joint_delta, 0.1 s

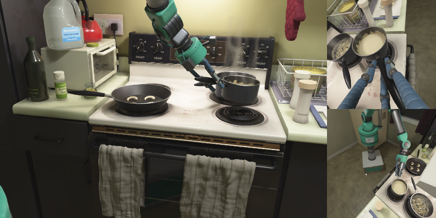R joints -21 42 7 88 110 -31 82, 956 208 147, 60 -28 -75, -13 -96 25, 30. Torso joints 203. Camera 112 -463 476, 60 70 -38, 76 -65 1

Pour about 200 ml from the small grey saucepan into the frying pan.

R498493504503480496519490
